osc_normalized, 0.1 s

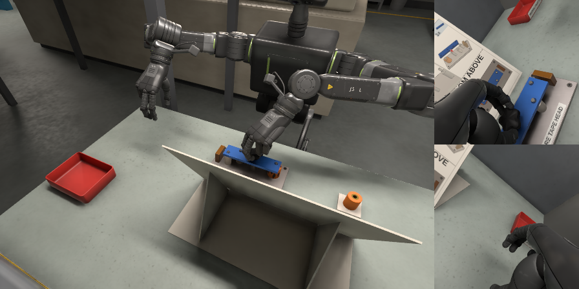R 520 -287 994, 0 0 -100, 100 1 0, 62, tips 15 8 124, 24 85 126, 6 85 125, -10 40 66, -21 39 60. L 508 34 939, 0 0 -100, -84 53 0, 28, tips 13 -26 124, 25 -69 125, 6 -68 124, -9 -40 59, -21 -40 53. Base. Camera 1004 149 1426, -66 -32 -68, -44 90 1

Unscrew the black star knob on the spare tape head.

[0.000, 0.000, 0.000, 0.000, 0.000, 0.000, -0.29, 0.000, 0.000, 0.000, 0.000, 0.000, 0.000, 0.000, 0.000, 0.000, 0.000, 0.000, 0.000, 0.000, 0.000, 0.000, 0.000, 0.000, 0.000, -0.001, 0.001, 0.328, 0.72, 0.001, 0.015, 0.009, 0.000, 0.000, 0.000, 0.000, -0.007, 0.001, -0.003, -0.004, -0.007, 0.000, 0.000, 0.000, 0.000, 0.000, 0.000]
